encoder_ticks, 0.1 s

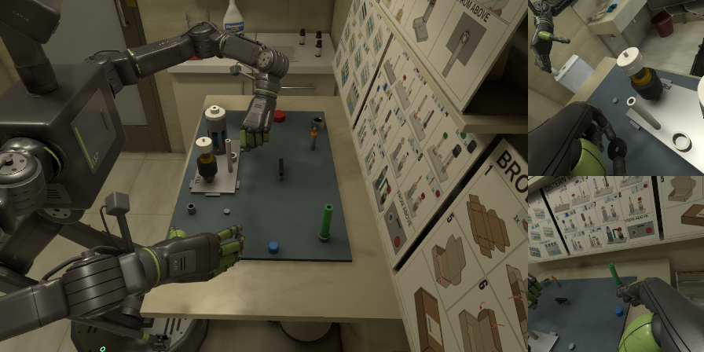R joints 74 98 -67 119 -48 41 -154, 401 -279 180, -1 82 -57, 100 1 -1, 96, tips 15 -12 123, 21 106 124, 4 106 125, -13 107 122, -28 104 102. L joints 99 33 -93 82 130 -77 -67, 469 78 104, 1 0 -100, 38 92 0, 13, tips 17 -27 107, 17 -65 108, 6 -45 65, -10 -42 57, -22 -41 52. Torso joints 342. Base. Camera 518 -675 674, -2 74 -67, 100 2 0
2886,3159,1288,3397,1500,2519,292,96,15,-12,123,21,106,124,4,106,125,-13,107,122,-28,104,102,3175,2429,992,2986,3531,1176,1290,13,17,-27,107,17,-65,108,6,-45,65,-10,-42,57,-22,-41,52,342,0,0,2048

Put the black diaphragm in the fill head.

2885,3158,1286,3396,1500,2517,289,96,15,-12,123,21,106,124,4,106,125,-13,107,122,-28,104,102,3241,2469,996,3091,3528,1234,1462,0,18,-29,105,19,-61,107,6,-45,65,-11,-42,57,-21,-40,53,343,0,0,2048
